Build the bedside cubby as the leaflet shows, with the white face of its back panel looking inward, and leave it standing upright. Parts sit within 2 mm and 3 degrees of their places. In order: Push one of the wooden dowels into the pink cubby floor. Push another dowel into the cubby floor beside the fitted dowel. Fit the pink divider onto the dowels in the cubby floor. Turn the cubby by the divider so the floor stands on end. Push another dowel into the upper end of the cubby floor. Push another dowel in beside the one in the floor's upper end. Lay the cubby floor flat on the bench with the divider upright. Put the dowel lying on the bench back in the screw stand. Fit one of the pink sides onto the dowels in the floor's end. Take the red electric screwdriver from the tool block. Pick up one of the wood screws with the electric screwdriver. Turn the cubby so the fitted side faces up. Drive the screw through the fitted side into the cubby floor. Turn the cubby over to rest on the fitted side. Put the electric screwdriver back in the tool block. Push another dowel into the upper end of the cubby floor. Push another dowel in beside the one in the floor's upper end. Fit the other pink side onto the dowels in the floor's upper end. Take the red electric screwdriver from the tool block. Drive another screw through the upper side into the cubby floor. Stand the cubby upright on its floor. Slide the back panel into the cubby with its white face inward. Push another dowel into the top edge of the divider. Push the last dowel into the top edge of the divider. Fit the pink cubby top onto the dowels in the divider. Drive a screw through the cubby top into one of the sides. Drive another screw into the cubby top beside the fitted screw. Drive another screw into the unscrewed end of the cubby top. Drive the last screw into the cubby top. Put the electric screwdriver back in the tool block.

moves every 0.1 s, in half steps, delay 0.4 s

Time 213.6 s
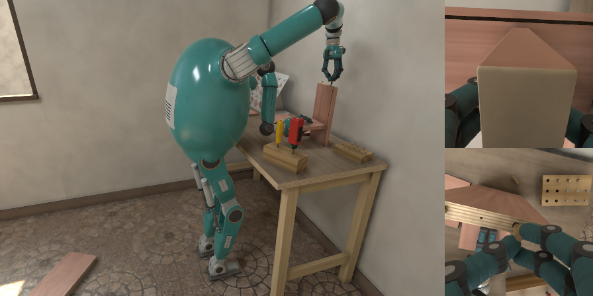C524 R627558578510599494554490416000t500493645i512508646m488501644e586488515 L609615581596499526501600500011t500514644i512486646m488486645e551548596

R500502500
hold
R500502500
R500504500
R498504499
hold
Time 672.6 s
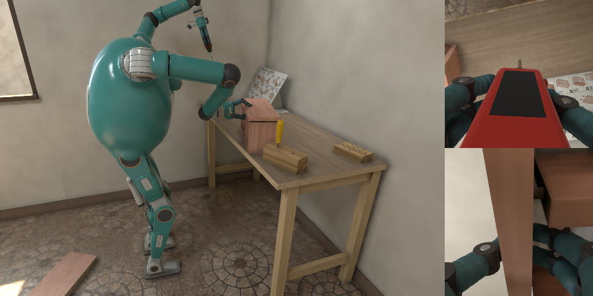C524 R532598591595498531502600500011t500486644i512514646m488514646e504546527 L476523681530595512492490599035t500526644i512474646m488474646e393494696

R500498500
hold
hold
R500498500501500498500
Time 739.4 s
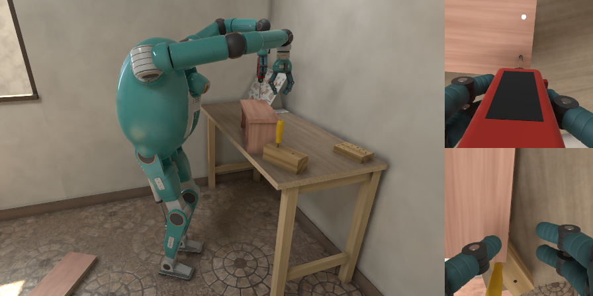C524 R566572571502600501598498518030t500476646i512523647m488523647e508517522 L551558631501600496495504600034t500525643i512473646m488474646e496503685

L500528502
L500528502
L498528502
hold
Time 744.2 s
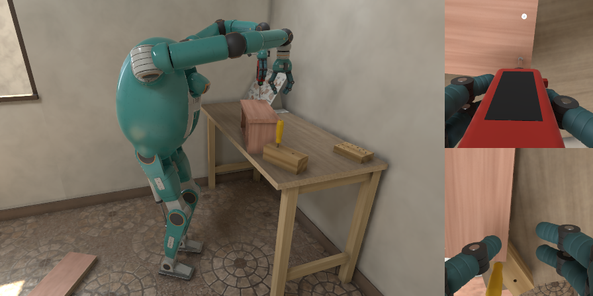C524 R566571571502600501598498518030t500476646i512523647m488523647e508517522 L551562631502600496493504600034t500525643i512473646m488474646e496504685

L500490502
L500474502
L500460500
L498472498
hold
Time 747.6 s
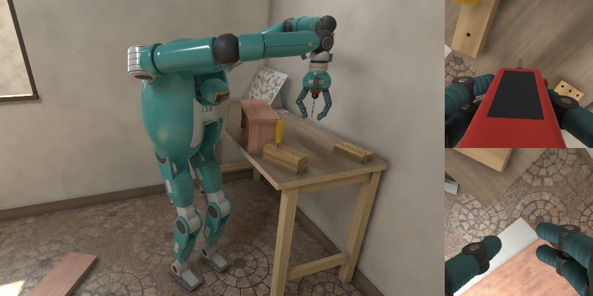C524 R574572472502600500590498457030t500476646i512523647m488523647e497517465 L598557530498600497555504583035t500525644i512473646m488474646e586503603

hold
hold
hold
hold
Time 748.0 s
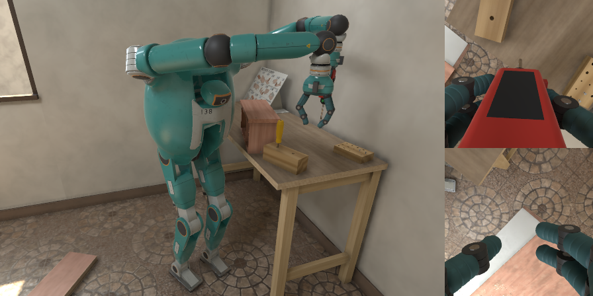C524 R570572458502600500586498449030t500476646i512523647m488523647e494517460 L599557514498600497562504578035t500525644i512473646m488474646e592503591

hold
hold
hold
L500498500
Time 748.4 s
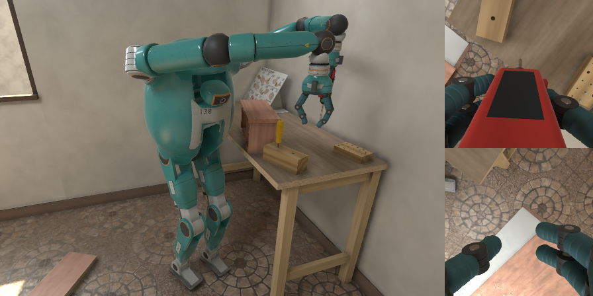C524 R570572459502600499586498449030t500476646i512523647m488523647e494517460 L599557515498600497562504578035t500525644i512473646m488474646e592503591

hold
L503500500
L525512510500502500500
L554526519
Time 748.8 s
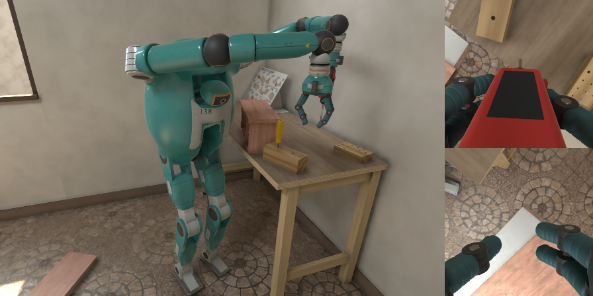C524 R570572459502600499586498449030t500476646i512523647m488523647e494517460 L599557515498600497562504578035t500525644i512473646m488474646e592503591

L576538526502504501500
L588546530502504501500
L594548533502504501500
L594548533500506500500
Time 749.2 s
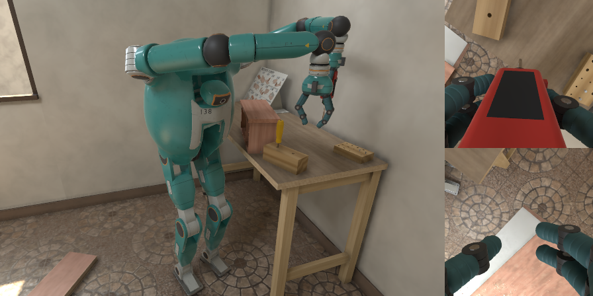C524 R570572459502600499586498449030t500476646i512523647m488523647e494517460 L604560517498600497563504578035t500525644i512473646m488474646e592504592

L594548533500506500500
L594548533500504500500
L591546533500504497500
L587544532500506497500e511520470
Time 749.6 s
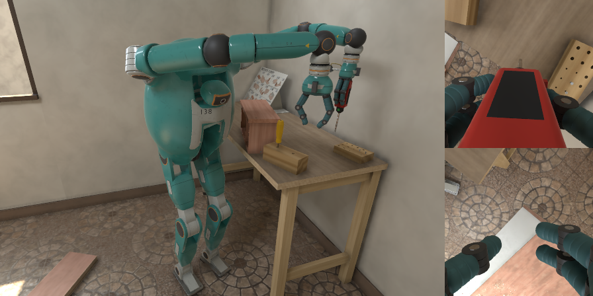C524 R570572459502600499586498449030t500476646i512523647m488523647e494517460 L624571524496600498566504575035t500525644i512473646m488474646e594509592

L576540529500504497500
L566534523498504496500
L552526518
L539518512500502497500
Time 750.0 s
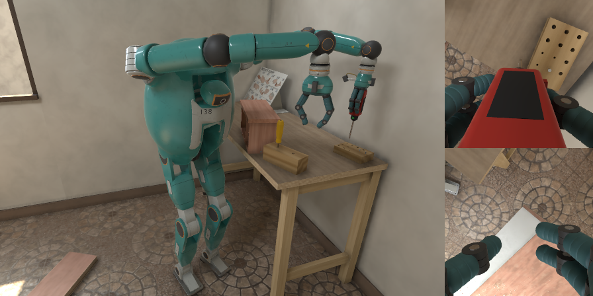C524 R570572459502600499586498449030t500476646i512523647m488523647e494517460 L645582531496600498569504573035t500525644i512473646m488474646e596514587

L521508506
hold
L500498500
hold
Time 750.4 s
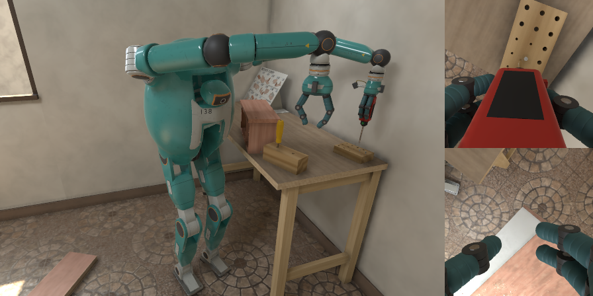C524 R570572459502600499586498449030t500476646i512523647m488523647e494517460 L657589535497600497570504571035t500525644i512473646m488474646e598519580

hold
hold
hold
hold
L500494500
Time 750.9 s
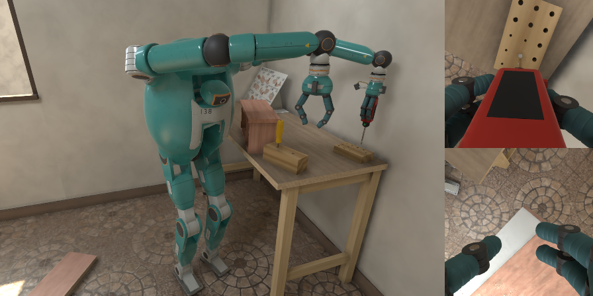C524 R570572459502600499586498449030t500476646i512523647m488523647e494517460 L658589535498600497570503571035t500525644i512473646m488474646e598520580

hold
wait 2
L497510500
L497524500
L499526502
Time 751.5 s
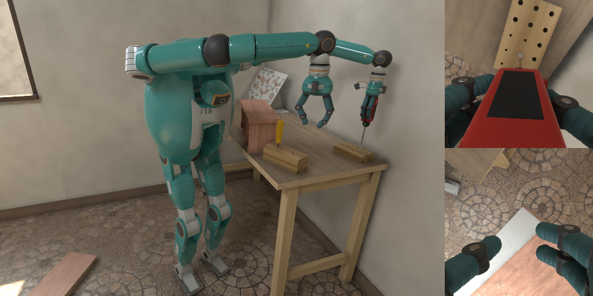C524 R570572459502600499586498449030t500476646i512523647m488523647e494517460 L658588535498600497570503571035t500525644i512473646m488474646e598520580

L498518499
L498508499
hold
hold
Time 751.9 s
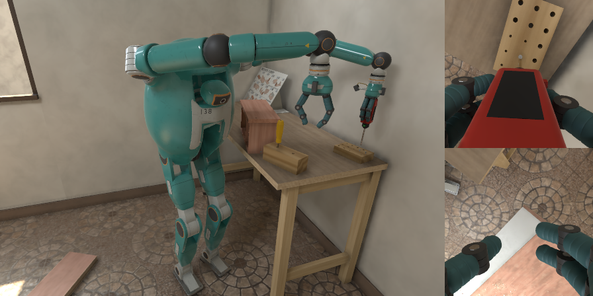C524 R570572459502600499586498449030t500476646i512523647m488523647e494517460 L657592536498600497570503571035t500525644i512473646m488474646e598521580

hold
hold
L500500500
L500506500
L500510500
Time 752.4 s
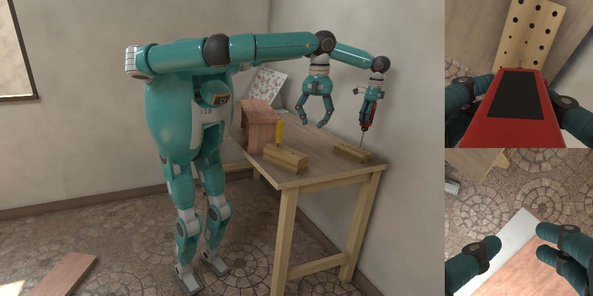C524 R570572459502600499586498449030t500476646i512523647m488523647e494517460 L657594535498600497570503571035t500525644i512473646m488474646e598522580

L502510501
L502508501
hold
L499506502
hold
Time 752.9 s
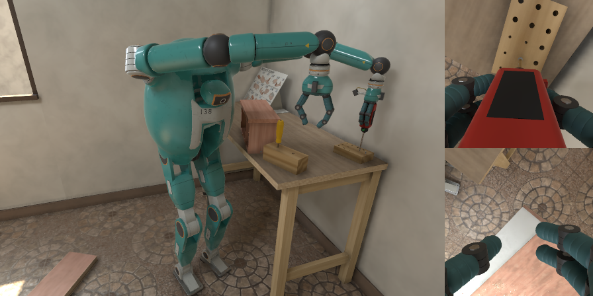C524 R570571459502600499586498449030t500476646i512523647m488523647e494517460 L657595535498600497570503571035t500525644i512473646m488474646e599523579

L502500501
hold
L500502500
hold
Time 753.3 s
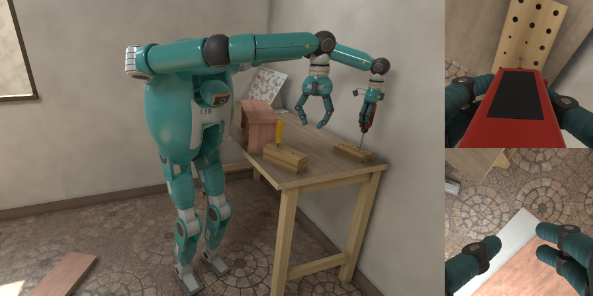C524 R570572459502600499586498449030t500476646i512523647m488523647e494517460 L657596535498600497570503571035t500525644i512473646m488474646e599523579

hold
hold
L499478502
L499454502
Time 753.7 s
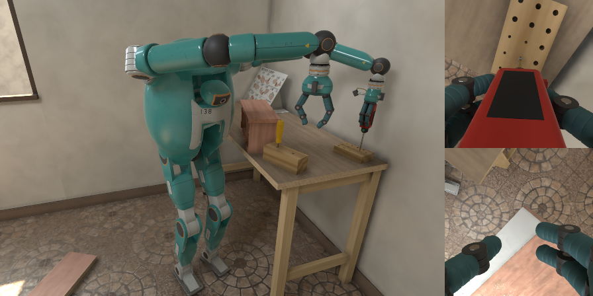C524 R570572459502600499586498449030t500476646i512523647m488523647e494517460 L657596535498600497570503571035t500525644i512473646m488474646e599523579

L500434500
L493428499
L482418501
L470406502
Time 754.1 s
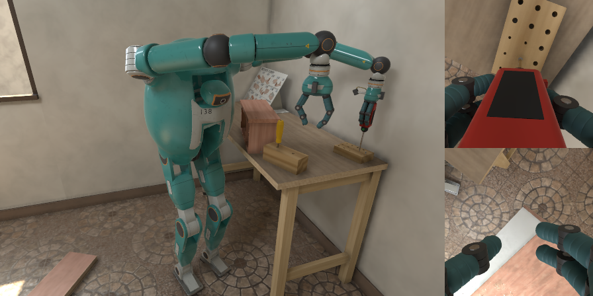C524 R570572459502600499586498449030t500476646i512523647m488523647e494517460 L657591536498600498570503571035t500525644i512473646m488474646e598521580

L461402505
L455404506
L444410507
L434418507
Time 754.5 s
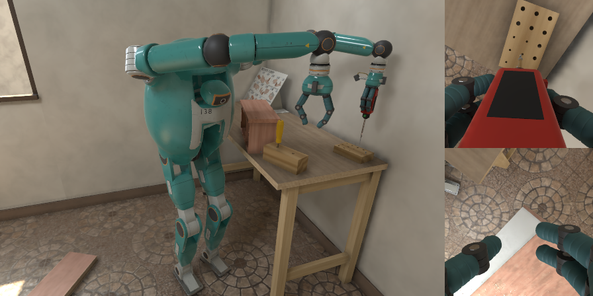C524 R570572459502600499586498449030t500476646i512523647m488523647e494517460 L654574536498600497570503571035t500525644i512473646m488474646e596513585

L434430510
L438438508
L451452505
L465464503
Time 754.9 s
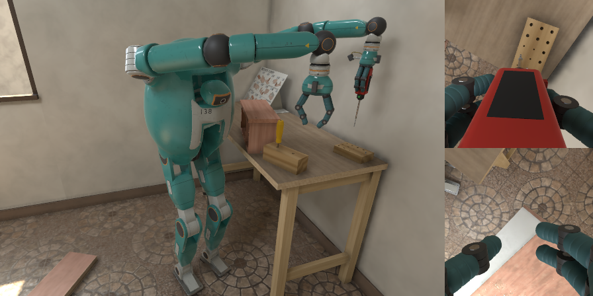C524 R570572459502600499586498449030t500476646i512523647m488523647e494517460 L642554538499600497570503571035t500525644i512473646m488474646e592506594

L482480501
hold
hold
hold
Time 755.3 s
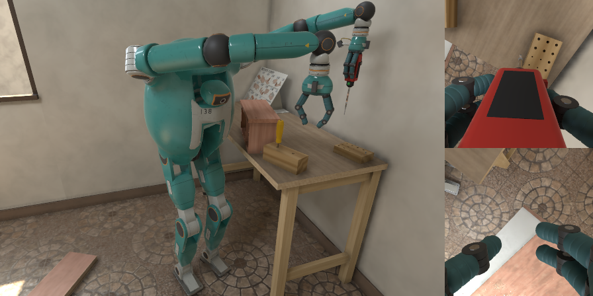C524 R570572459502600499586498449030t500476646i512523647m488523647e494517460 L630543539499600497570503571035t500525644i512473646m488474646e590504600

hold
B500500501
B497499508
B492497522
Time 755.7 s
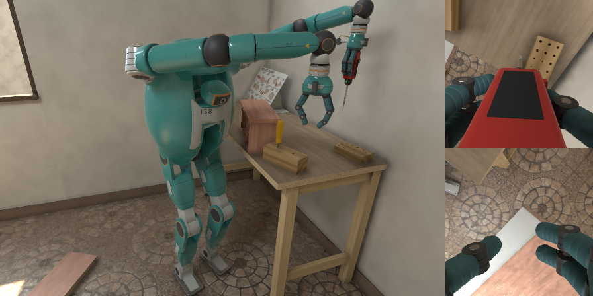C524 R570572459502600499586498449030t500476646i512523647m488523647e494517460 L630543539498600497570503571035t500525644i512473646m488474646e590504600

B486495537
B481493551
B477491561
B474490567
B474490569
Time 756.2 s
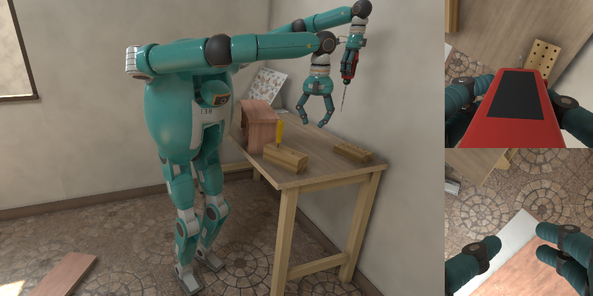C524 R572572464502600500588498453030t500476646i512523647m488523647e496517464 L629543547498600498567503574035t500525644i512473646m488474646e583504609

B475490569
B477490564
B480492555
R501500497 B484494544
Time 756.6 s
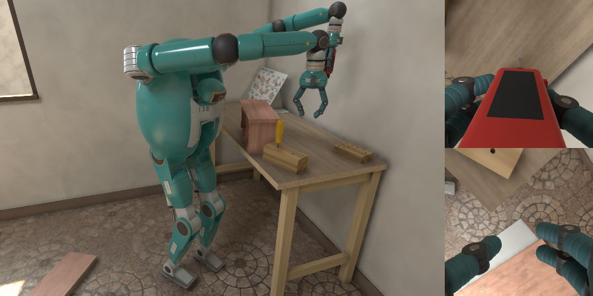C524 R575572495502600500596498473030t500476646i512523647m488523647e501517477 L612543588499600497550503587035t500525644i512473646m488474646e557504636

B489496530
B494498514
hold
hold
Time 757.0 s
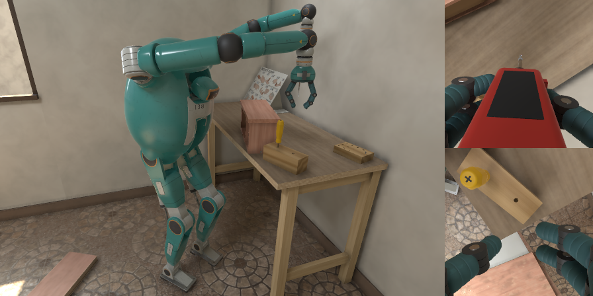C524 R573571517502600500599498489030t500476646i512523647m488523647e503517488 L595542615500600497535503594035t500525644i512473646m488474646e531504655

hold
hold
hold
R502488477 L482500467500510500500
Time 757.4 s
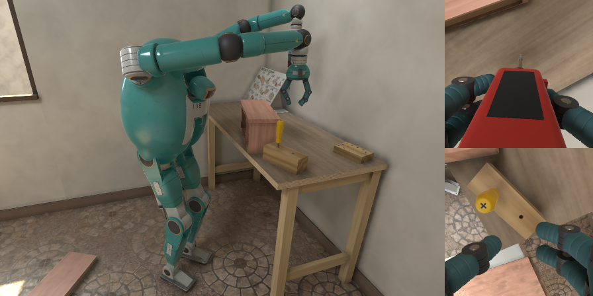C524 R572572522502600500600498493030t500476646i512523647m488523647e503517490 L590543621500600497532503595035t500525644i512473646m488474646e527504657

R505476451 L465506428500520500500
R507468432 L453506403499528498500
R506464430 L446504393497530499500
R505466437 L443504392498532501500
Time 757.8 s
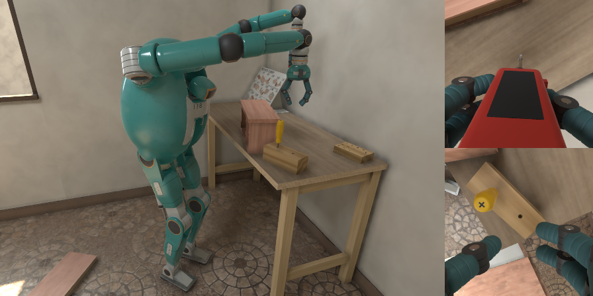C524 R572571521502600500600498493030t500476646i512523647m488523647e503517489 L589543618499600497534503594035t500525644i512473646m488474646e527504657

R503472447 L443506392499532503500
R504478458 L443506392501532502500e533486453
R503484470 L443504392501532502500e534484446
R501490484 L444502394498532501500e532482442
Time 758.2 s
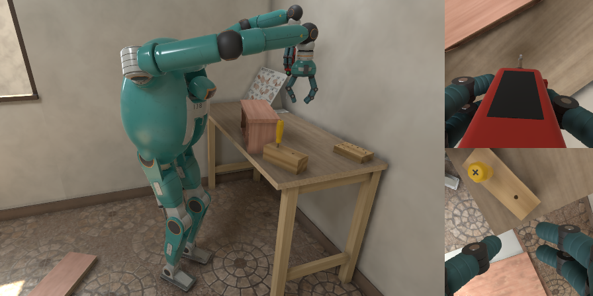C524 R574564508502600500600498493030t500476646i512523647m488523647e502514483 L579544599500600497551503586035t500525644i512473646m488474646e530503653

L443504396498530501500
R500500500 L450504406500526500500
L456502419500524500500
L466500439498518501500
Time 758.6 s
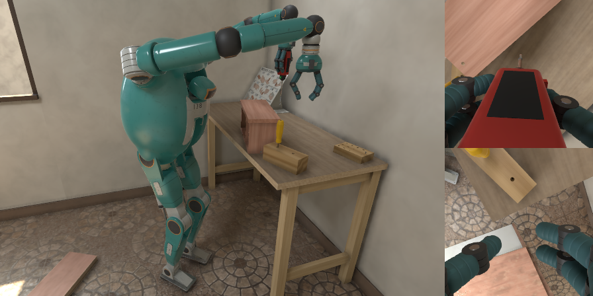C524 R574560499502600500600498493030t500476646i512523647m488523647e501512482 L567546575498600498571503570035t500525644i512473646m488474646e538500642

L475500457498514501500
L487500477
hold
hold
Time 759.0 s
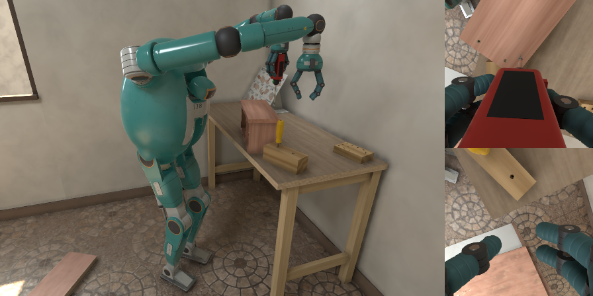C524 R575560499502600500600498493030t500476646i512523647m488523647e501512482 L556547555498600498583503555035t500525644i512473646m488474646e544498629

hold
hold
hold
hold
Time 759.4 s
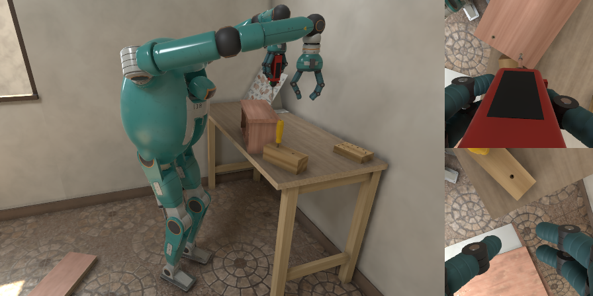C524 R574560499502600500600498493030t500476646i512523647m488523647e501512482 L554547551498600498586503551035t500525644i512473646m488474646e545498626

R500498500
L502500499
R500498500
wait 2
L501510497
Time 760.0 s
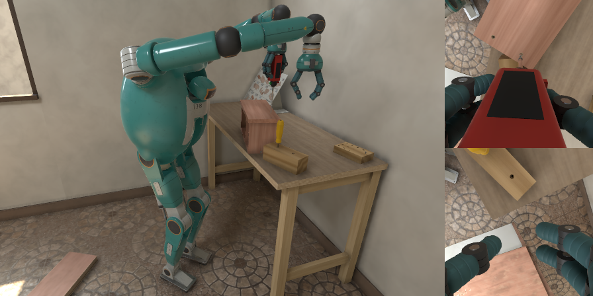C524 R575560499502600500600498493030t500476646i512523647m488523647e501512482 L554547551497600498586503552035t500525644i512473646m488474646e545498626

L503522496
L503516496
hold
L500498500
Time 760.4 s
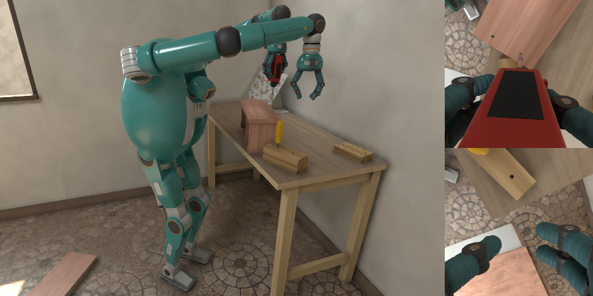C524 R574559499502600500600498493030t500476646i512523647m488523647e501512482 L554549551497600498586503552035t500525644i512473646m488474646e545498626

hold
hold
hold
hold
hold
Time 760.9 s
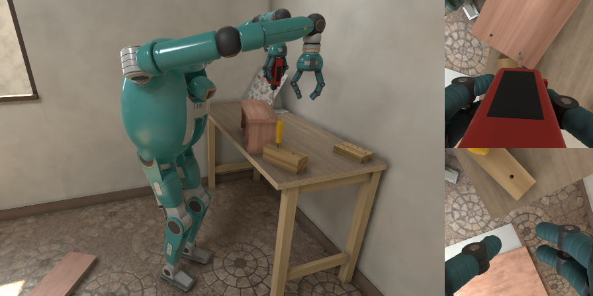C524 R575560499502600500600498493030t500476646i512523647m488523647e501512482 L555551551497600498586503552035t500525644i512473646m488474646e545499626

L501502502
L501506502
L500508500
L499508498
L497510499
L498510501
L501508502
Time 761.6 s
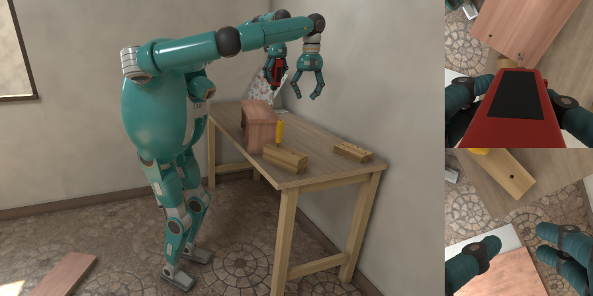C524 R575560499502600500600498493030t500476646i512523647m488523647e501512482 L555552551497600498586503552035t500525644i512473646m488474646e546500626

L500508500
L500510500
L500510500
L500510500
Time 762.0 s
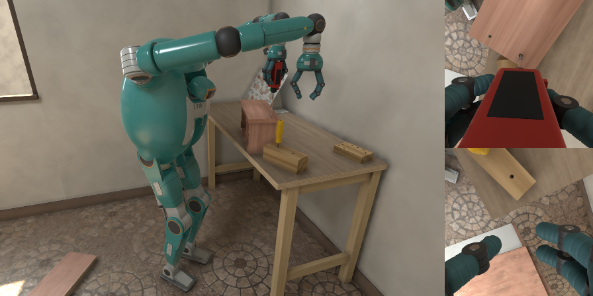C524 R575560499502600500600498493030t500476646i512523647m488523647e501512482 L555555551497600498586503552035t500525644i512473646m488474646e546501626

L500510500
L498508501
R500500500 L500498500
hold
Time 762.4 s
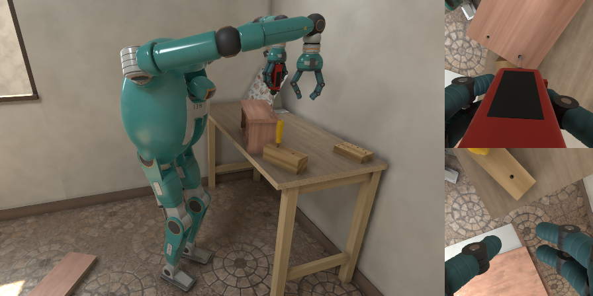C524 R575560499502600500600498493030t500476646i512523647m488523647e501512482 L555557551497600498586503552035t500525644i512473646m488474646e546502626

hold
hold
hold
hold
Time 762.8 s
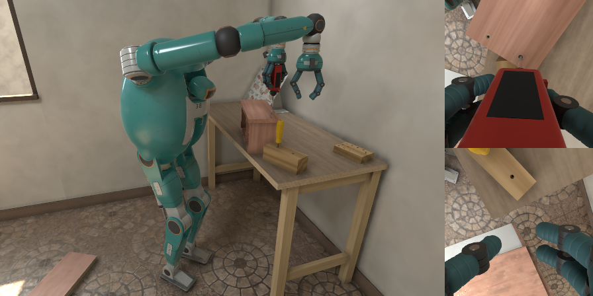C524 R574560499502600500600498493030t500476646i512523647m488523647e501512482 L555557551497600498586503552035t500525644i512473646m488474646e546502626

hold
L500504500
L500508500
L500514500
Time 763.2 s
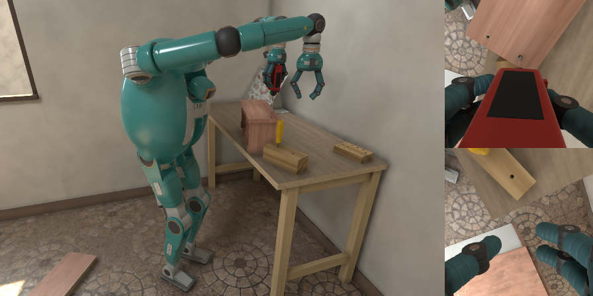C524 R574559499502600500600498493030t500476646i512523647m488523647e501512482 L555557551497600498586503552035t500525644i512473646m488474646e546502626

L500520500
L501524502
L501528502
hold
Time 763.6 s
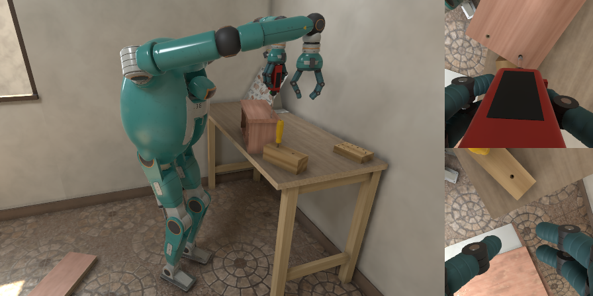C524 R574559499502600500600498493030t500476646i512523647m488523647e501512482 L555557550498600497586503552035t500525644i512473646m488474646e546502626

L502528504
L502530504
hold
L499528503
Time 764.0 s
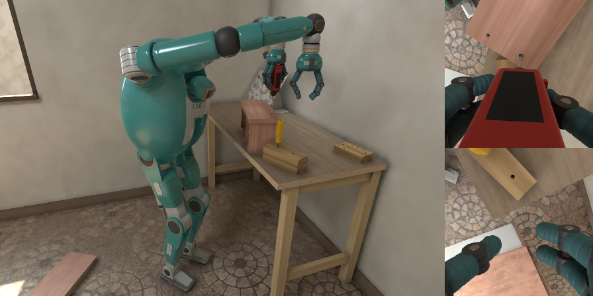C524 R574560499502600500600498493030t500476646i512523647m488523647e501512482 L555558550498600497585503552034t500525643i512473646m488474646e546502626

hold
L500526504501502502500
L500526504
L501528502
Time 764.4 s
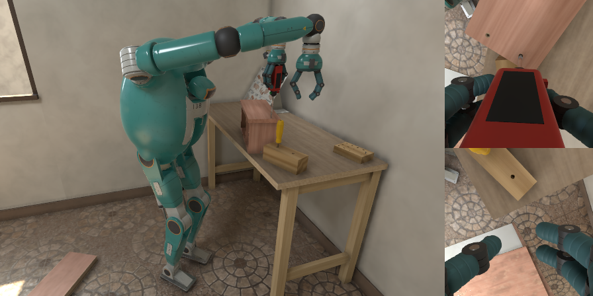C524 R574560499502600500600498493030t500476646i512523647m488523647e501513482 L555558550498600497585503552034t500525643i512473646m488474646e547502626

hold
hold
L499528503
L499528503
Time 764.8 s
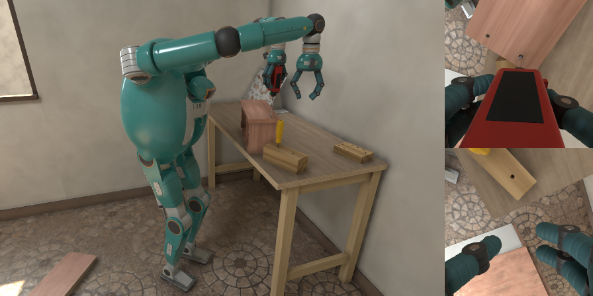C524 R574559499502600500600498493030t500476646i512523647m488523647e501512482 L555559550498600497585503552034t500525643i512473646m488474646e547503626

hold
L502528504
L501530502
hold
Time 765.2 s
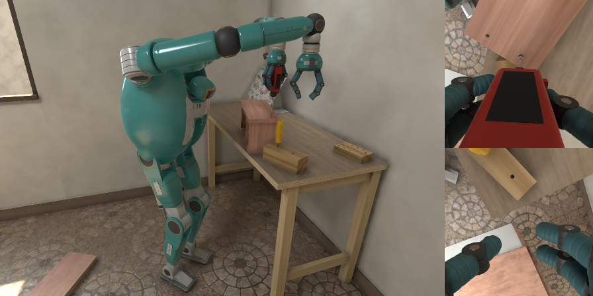C524 R574559499502600500600498493030t500476646i512523647m488523647e501512482 L555559550498600497585503552034t500525643i512473646m488474646e547503626

L499530503
hold
hold
L502530504
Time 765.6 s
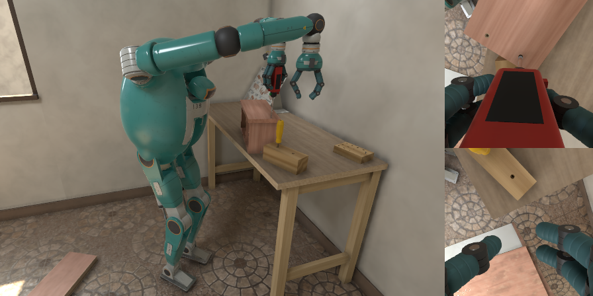C524 R574559499502600500600498493030t500476646i512523647m488523647e501512482 L555559550498600497585503552034t500525643i512473646m488474646e547503626

hold
L499530503
hold
L501530502
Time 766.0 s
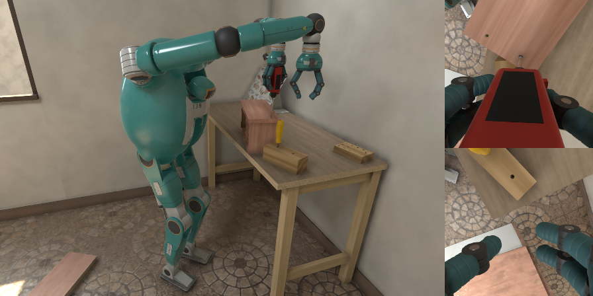C524 R574559499502600500600498493030t500476646i512523647m488523647e501512482 L555560550498600497585503552034t500525643i512473646m488474646e547503626

L501530502
hold
L499530503
L499530503
